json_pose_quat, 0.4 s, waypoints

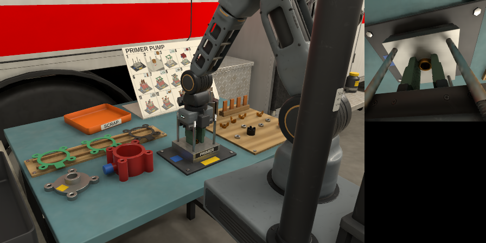R 401 81 44, 0 0 -100, 12 -99 0, 23. Base. Camera -316 539 466, 80 -46 -39, -49 -87 1
{"arm": {"position": [0.401, 0.081, 0.044], "rotation": [0.000, -0.998, -0.061, -0.001], "gripper": 0.023}, "base": [0.000, 0.000, 0.000]}

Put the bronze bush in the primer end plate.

{"arm": {"position": [0.401, 0.081, 0.045], "rotation": [0.001, -0.998, -0.061, -0.001], "gripper": 0.036}}
